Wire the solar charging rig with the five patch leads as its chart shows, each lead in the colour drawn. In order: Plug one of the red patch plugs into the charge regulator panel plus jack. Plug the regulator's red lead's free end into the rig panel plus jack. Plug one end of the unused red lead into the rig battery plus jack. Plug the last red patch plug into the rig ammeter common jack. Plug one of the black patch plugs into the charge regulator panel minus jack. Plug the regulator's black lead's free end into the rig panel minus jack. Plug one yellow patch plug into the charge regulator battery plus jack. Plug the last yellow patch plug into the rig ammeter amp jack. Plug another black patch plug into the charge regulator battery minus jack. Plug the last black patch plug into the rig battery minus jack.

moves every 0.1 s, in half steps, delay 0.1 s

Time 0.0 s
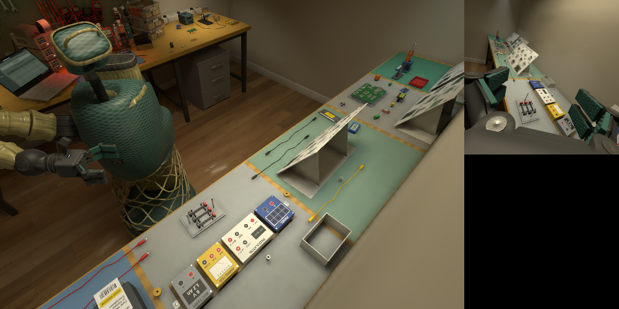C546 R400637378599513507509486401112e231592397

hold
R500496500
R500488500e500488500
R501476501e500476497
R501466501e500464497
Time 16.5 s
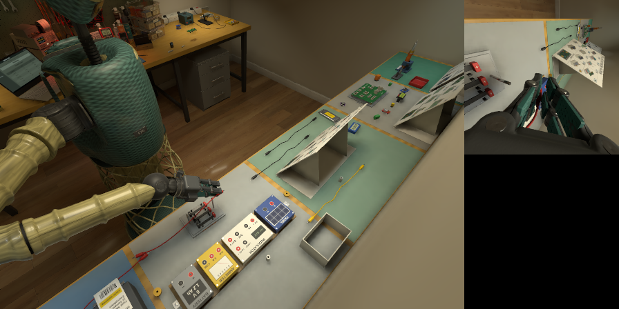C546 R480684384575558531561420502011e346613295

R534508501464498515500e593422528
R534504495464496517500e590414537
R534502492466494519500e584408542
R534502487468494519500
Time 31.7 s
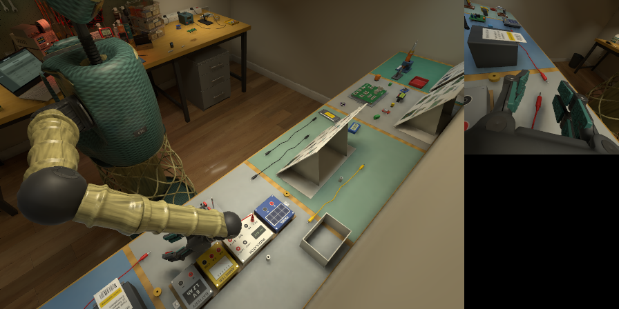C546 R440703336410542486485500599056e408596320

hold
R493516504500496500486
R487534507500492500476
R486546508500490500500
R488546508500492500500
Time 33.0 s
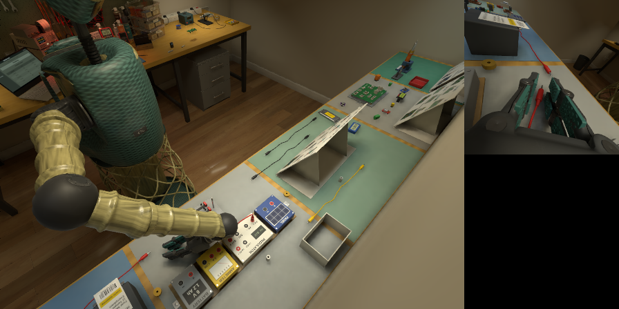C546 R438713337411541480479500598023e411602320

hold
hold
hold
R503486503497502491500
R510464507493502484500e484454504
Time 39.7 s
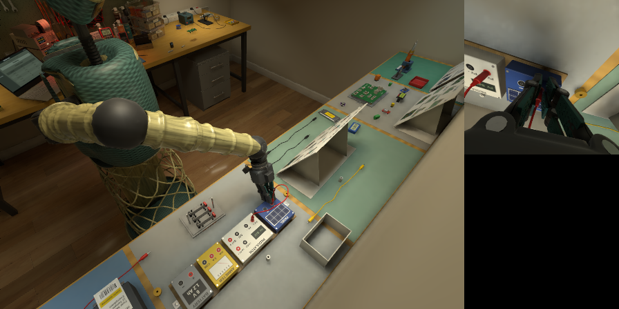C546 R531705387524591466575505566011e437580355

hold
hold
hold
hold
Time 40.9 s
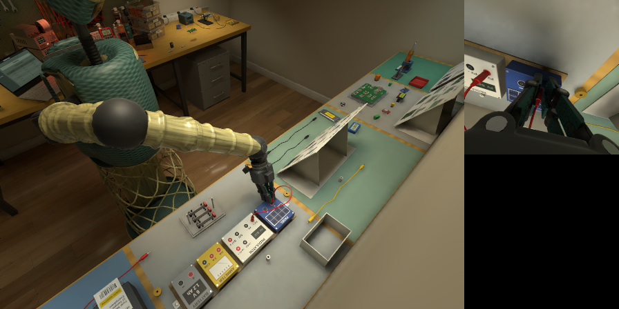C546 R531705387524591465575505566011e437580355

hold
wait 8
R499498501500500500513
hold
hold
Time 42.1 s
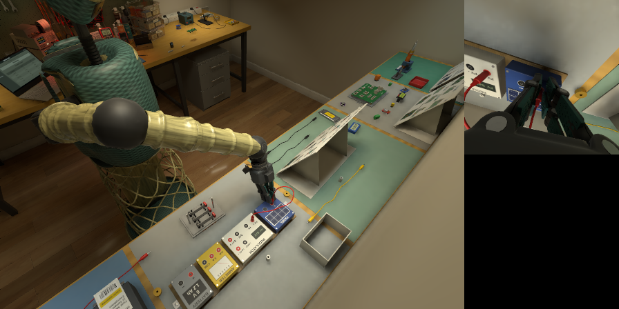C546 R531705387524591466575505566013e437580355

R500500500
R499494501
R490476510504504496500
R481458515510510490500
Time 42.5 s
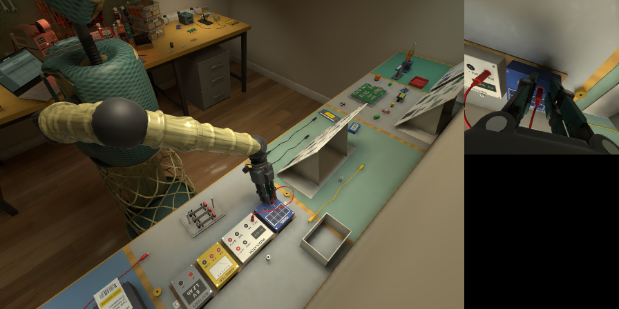C546 R531704387524591466575505566024e436580355

R471446511519516485500
R466446502526520484503
R466452491530520485500
R465462483532520487506
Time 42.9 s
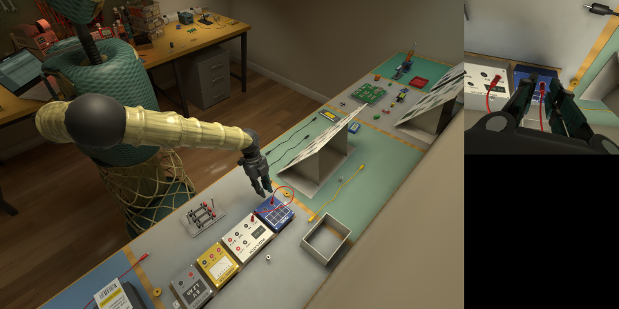C546 R525694389529592474582490557025e427573348

R465470478532520487500
R465474472530520488505
R463476469531518490500
R461480468531518490505
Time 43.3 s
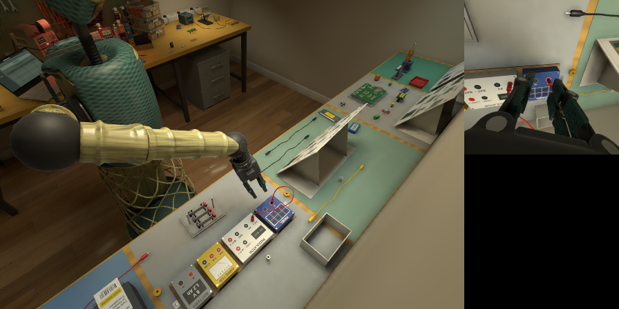C546 R518687385536593491587470540037e411573333

R459486465533518491500
R457488463533518491505
R454490460533518491500
R452494460533518491505
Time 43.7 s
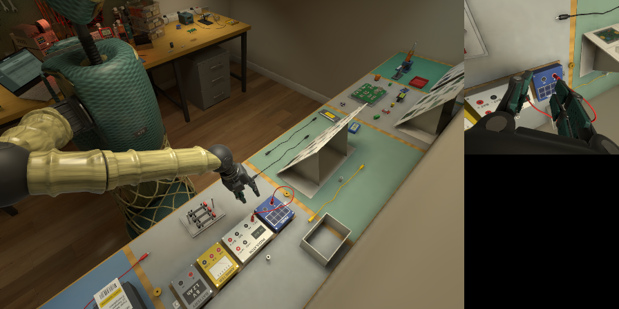C546 R509683377542590508588457519047e392578317

R447498459533518494500
R443502457533518494503
R439504456533518494500
R431508456533518494500
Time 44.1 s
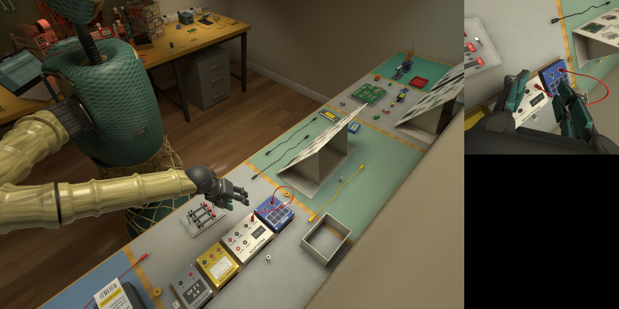C546 R498682367549584523587451495056e370588305

R426510454533520494500
R419514455533520494500
R414516455531520495500
R408516458531520495500
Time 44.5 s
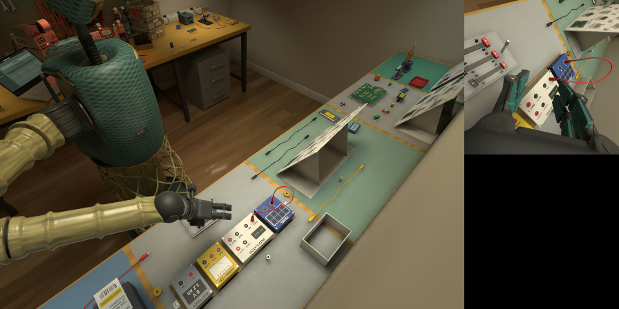C546 R482684357557574535582451470056e343602297

R405516461530520497500
R402516463528522498500
R400514467528522498500
R398512470527522499500
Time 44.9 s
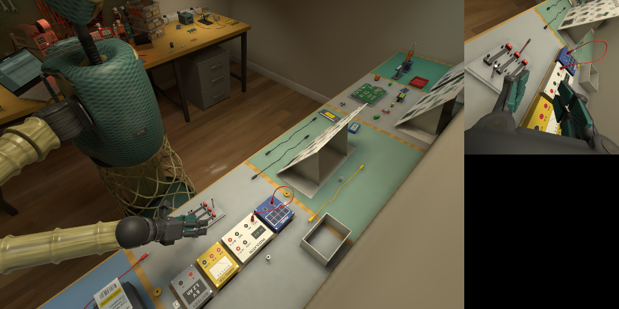C546 R461688347565564541574459447056e312616297

R396512472524522499500
R397512476524522499500
R397514479525520501500
R397516479525522501500
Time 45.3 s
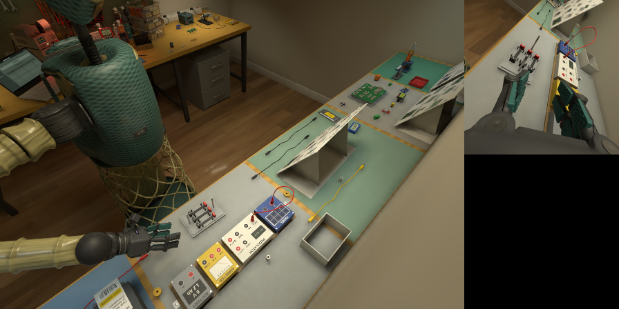C546 R438691341573556540563470428056e281627306

R396518480525522501500
R401524483527520499500
R416532483527518499500
R435538487525516501500
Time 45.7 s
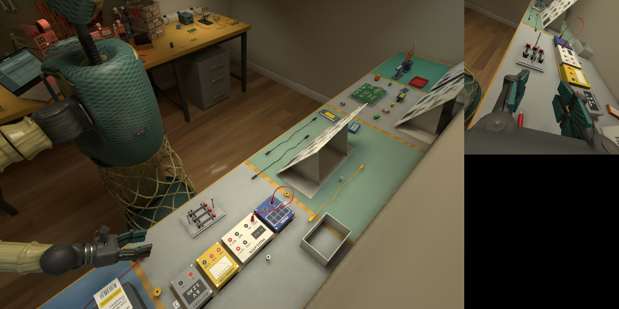C546 R416695336579548538550486414056e255634323

R462536492520510501500
R486528497511504500500
R499514499506502500500
hold
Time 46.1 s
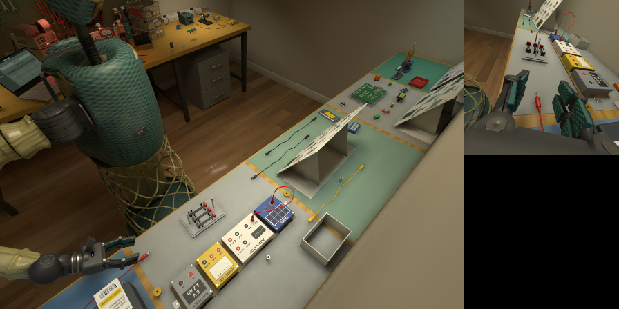C546 R406702333582542538542499409056e247636330

hold
hold
R501500501
hold
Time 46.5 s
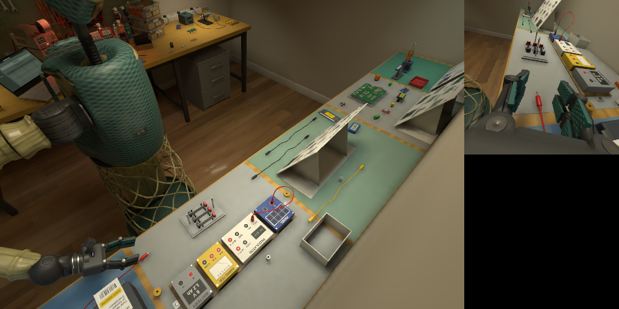C546 R406703333582542538542500409056e247636330

hold
R506510500500500500491
R511522500499500501477
R517536498
R516544496500502500492
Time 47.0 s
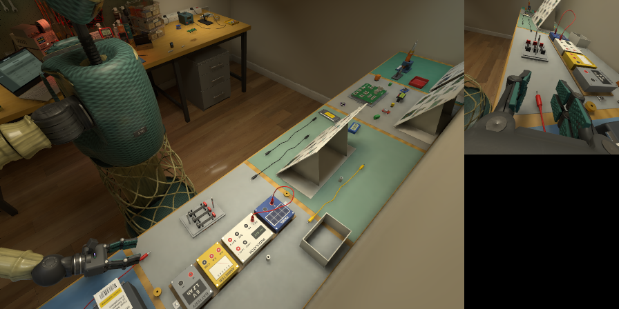C546 R407705333582542538542500409040e249636328

R510540499
R504528502
R501516501
hold
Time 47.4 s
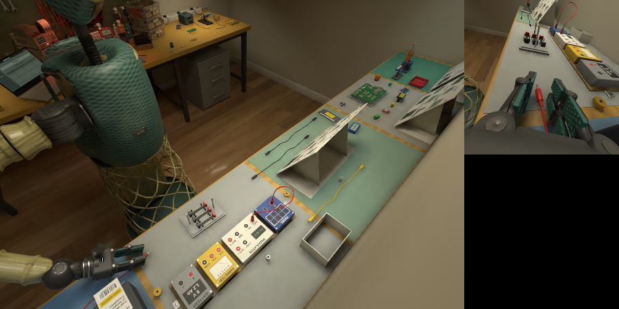C546 R410713333583542537541500409032e255636323

hold
R501508501501500501490
R501508501500500503490
R501508501500500503490
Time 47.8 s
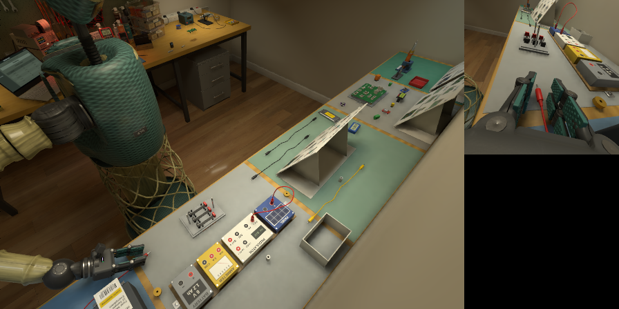C546 R410713333583541537541500409031e255636323

R500510500501500501490
R500508500501500501490
R501508501500500503486
hold
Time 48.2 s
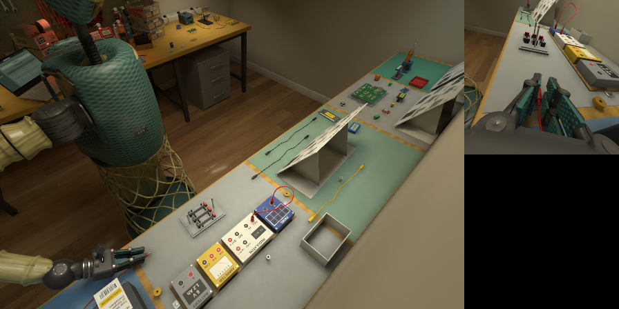C546 R410713333583541537541500409013e255636323

R500508503
hold
hold
R501486507494496503500
R502458514490492504500
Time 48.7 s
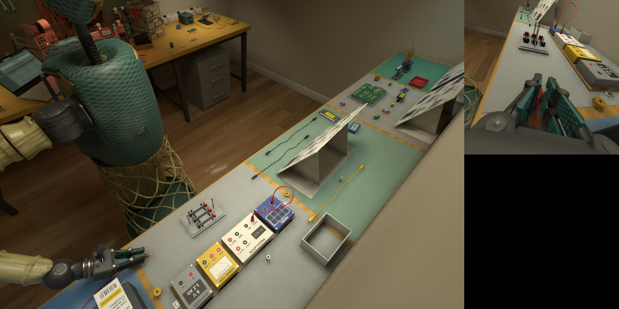C546 R410713333583542537541500409011e255636323

R506426530490484507500
R509410547491474508500
R513410557493468510500
R517414564495466510500
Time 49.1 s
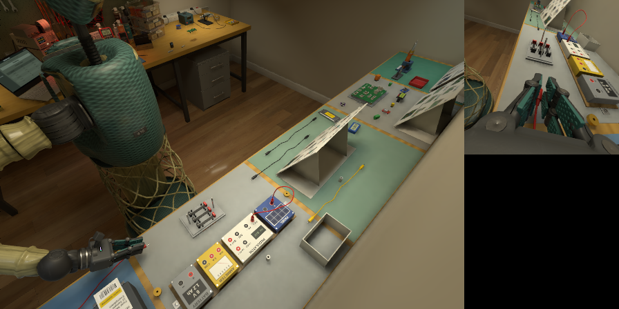C546 R411700339576548543552495414011e253635325

R518416568498464510500
R522414570498464510500
R526416566496468507500
R529418560494470505500
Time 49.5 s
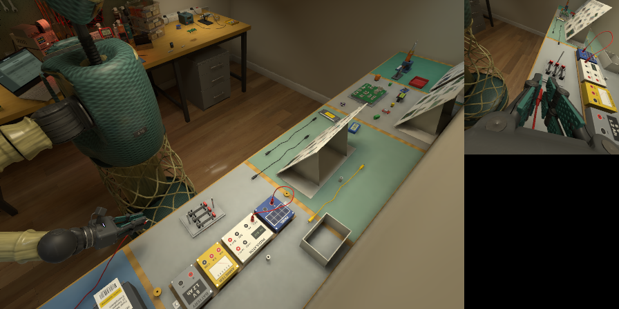C546 R414681353559555559572497430011e261630318

R530422555493472504500
R530428546489476503500
R530434540487480501500e563462468
R532436536484480501500
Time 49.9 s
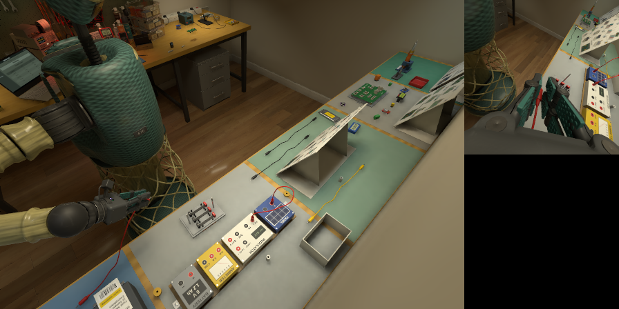C546 R420665364545562565584495446011e275621310

R534440534482480501500
R537442531479480498500
R539448527475480496500
R539458521472480496500
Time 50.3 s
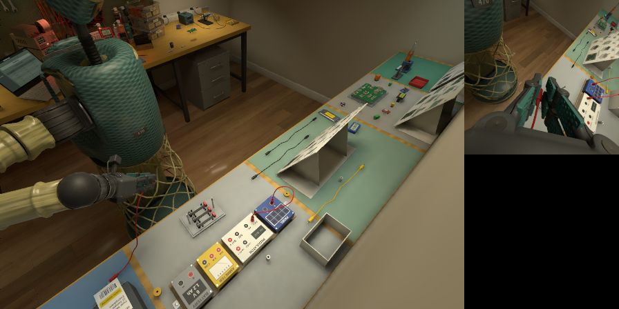C546 R427651372535571561591489461011e291610304

R538474511469480493500
R537490504468480492500
R531504495468482492500
R530514488468482492500
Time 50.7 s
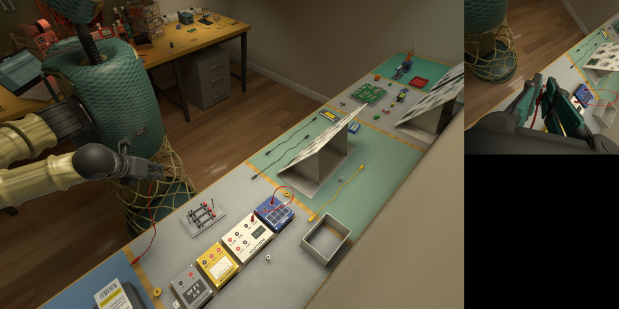C546 R435645375530582549595477479011e306598302

R527524480468482492500
R526532472468484492500
R524538467468484492500
R522542460465484492500
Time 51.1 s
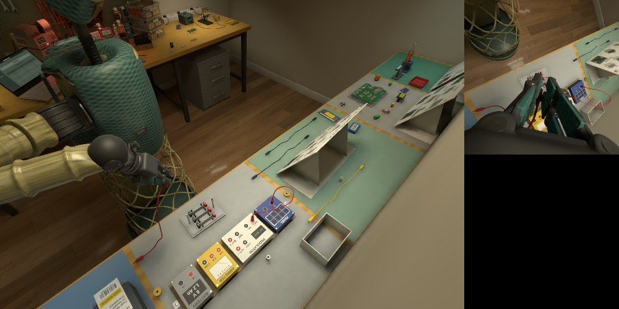C546 R441650370530590532595469498011e315593301

R521546453466482493500
R520548445466482496500
R517552437466482496500
R518552431466482496500
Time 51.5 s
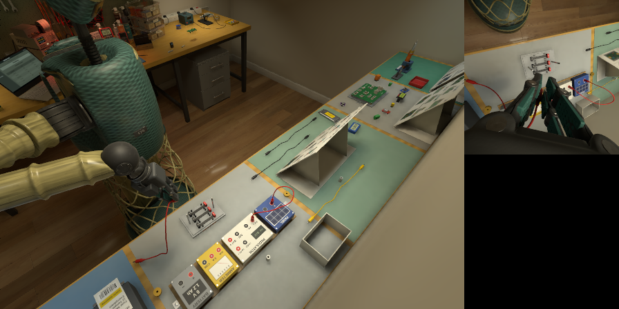C546 R446660360532594514592466519011e320591301

R516556427466482499500
R516558424466482502500e517514492
R516558421466482502500e521518494
R514562418467480503500e519516493
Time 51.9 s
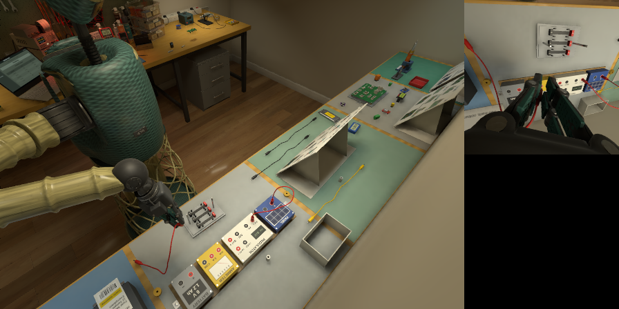C546 R450672345532595495587472540011e324594300

R512566420467480506500e523516492
R511568424469480508500
R509570437473482509500
R506566451476484509500
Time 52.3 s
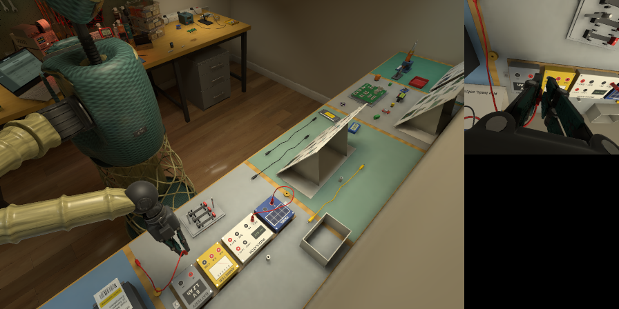C546 R454686327531592478581487558011e329597298

R501552472483488508500
R500534489491494505500
R500516497
R499506501499500501500
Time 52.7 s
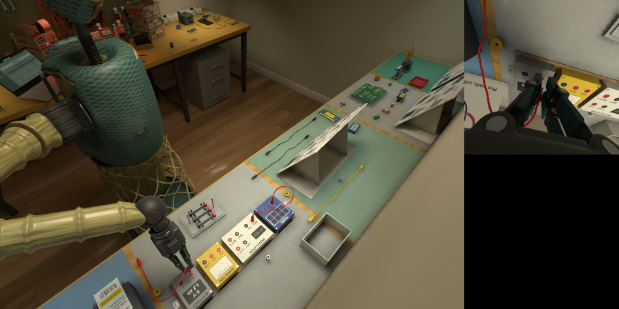C546 R455697320528591469575499566011e335599297

hold
hold
R500500500
hold
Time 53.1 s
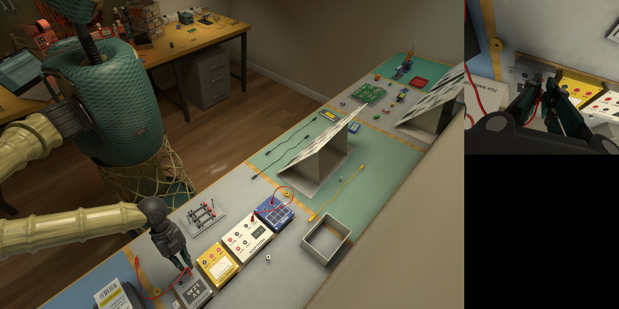C546 R455698320528591468575500566011e336599297

hold
hold
hold
hold
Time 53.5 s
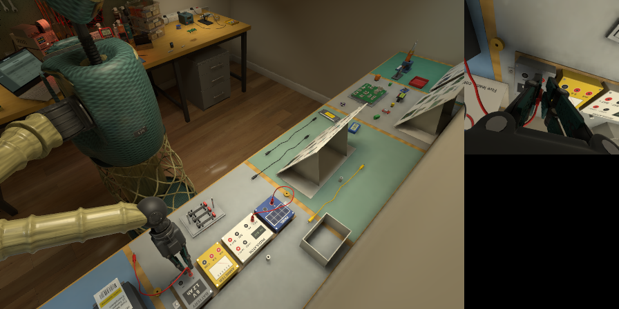C546 R455698320528591468575500566011e336599297

hold
hold
hold
hold
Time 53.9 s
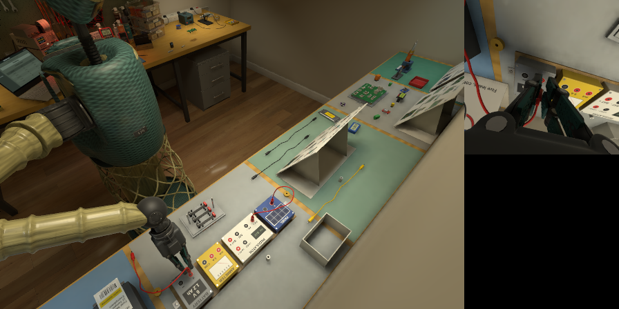C546 R455698320528591468575500566011e336599297

hold
hold
hold
hold
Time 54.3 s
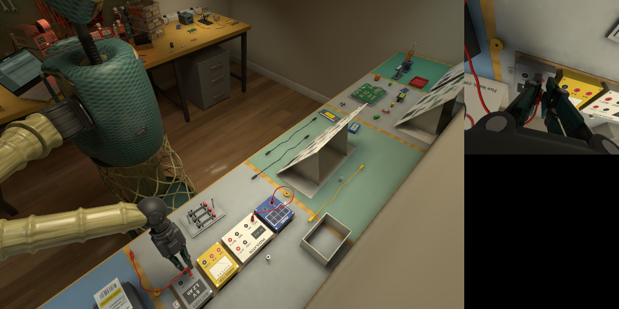C546 R455698320528591468575500566011e336599297

hold
hold
hold
hold
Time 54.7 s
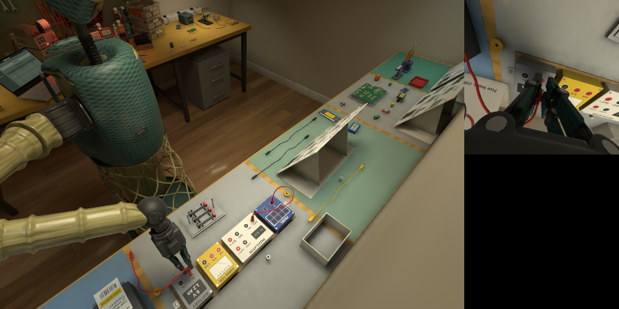C546 R455698320528591468575500566011e336599297

hold
hold
hold
hold
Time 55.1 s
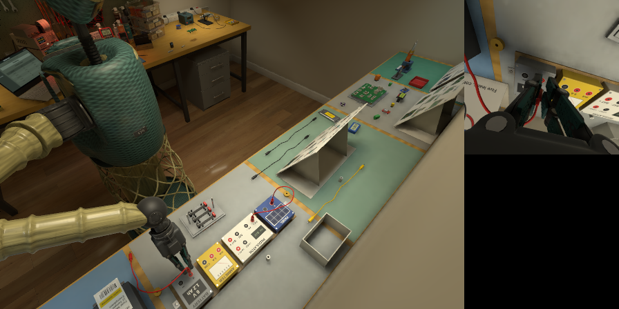C546 R455698320528591468575500566011e336599297

hold
hold
hold
hold
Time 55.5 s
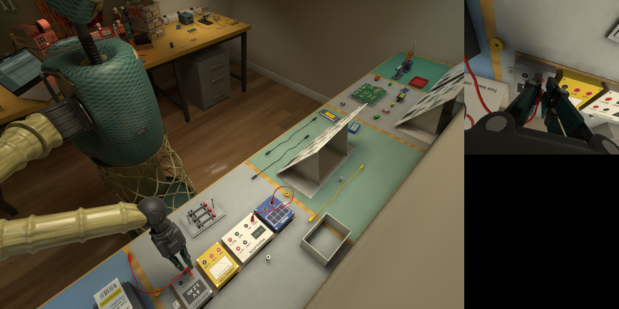C546 R455698320528591468575500566011e336599297

hold
hold
hold
hold
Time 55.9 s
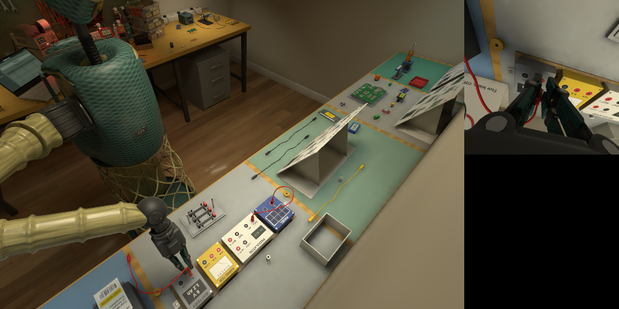C546 R455698320528591468575500566011e336599297

hold
hold
hold
hold
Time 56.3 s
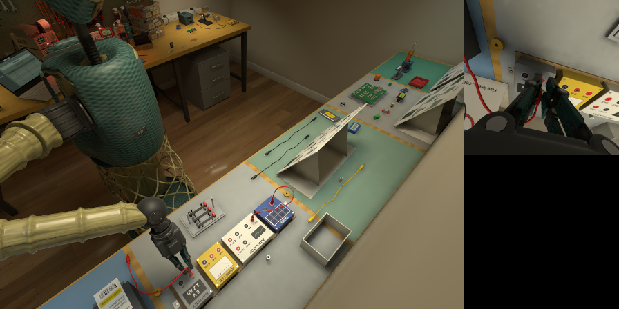C546 R455698320528591468575500566011e336599297

hold
hold
hold
hold
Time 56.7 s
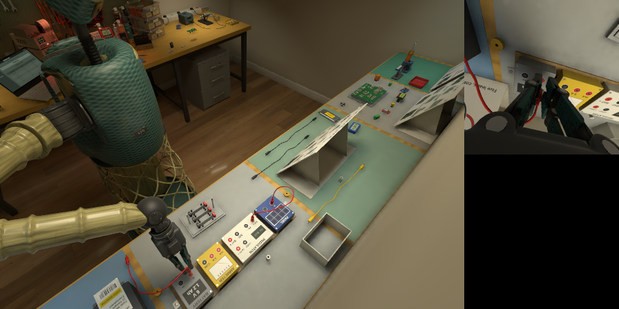C546 R455698320528591468575500566011e336599297

hold
hold
hold
hold
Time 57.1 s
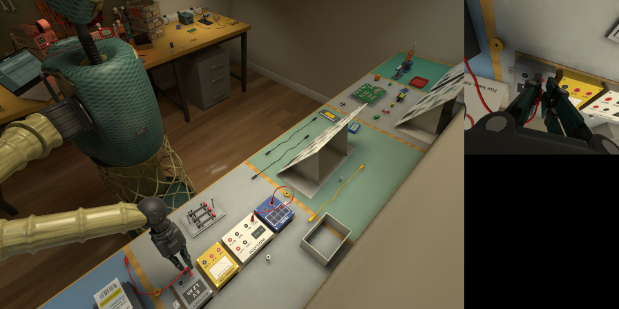C546 R455698320528591468575500566011e336599297

hold
hold
hold
hold
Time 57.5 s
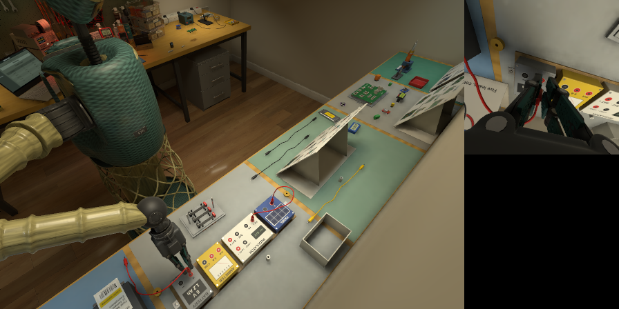C546 R455698320528591468575500566011e336599297

hold
hold
hold
hold
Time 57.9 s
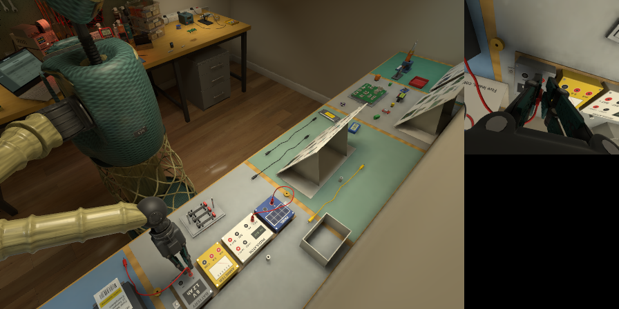C546 R455698320528591468575500566011e336599297

hold
hold
hold
hold
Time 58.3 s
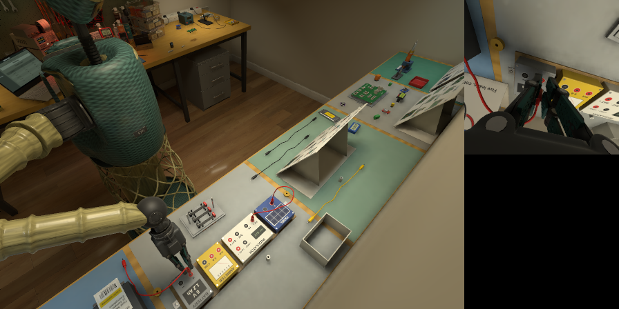C546 R455698320528591468575500566011e336599297

hold
hold
hold
hold
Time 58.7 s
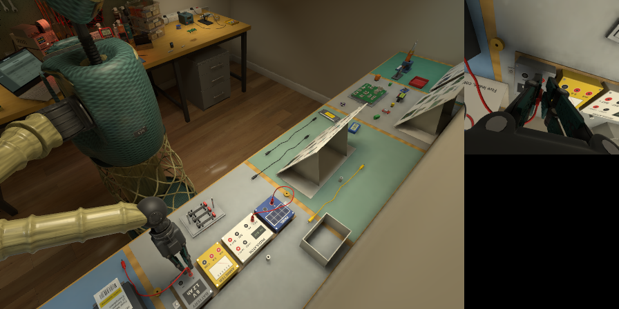C546 R455698320528591468575500566011e336599297

hold
hold
hold
hold
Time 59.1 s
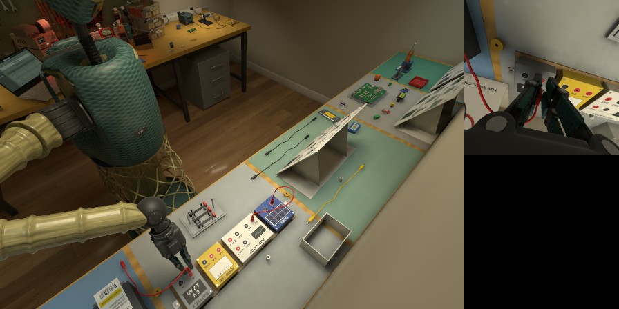C546 R455698320528591468575500566011e336599297

hold
hold
hold
hold
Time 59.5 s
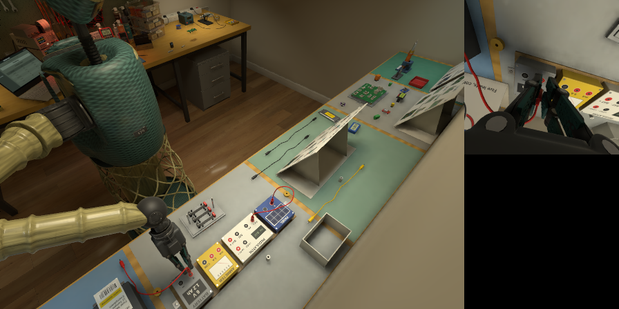C546 R455698320528591468575500566011e336599297

hold
hold
hold
hold
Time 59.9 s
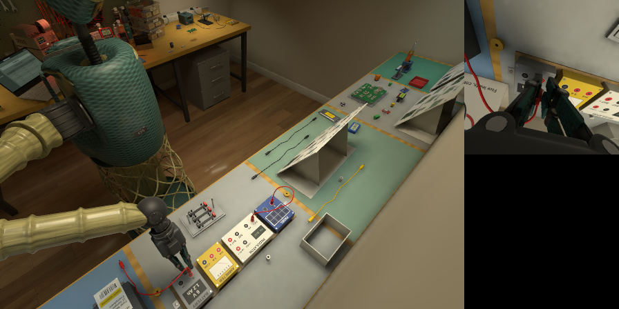C546 R455698320528591468575500566011e336599297

hold
hold
hold
hold
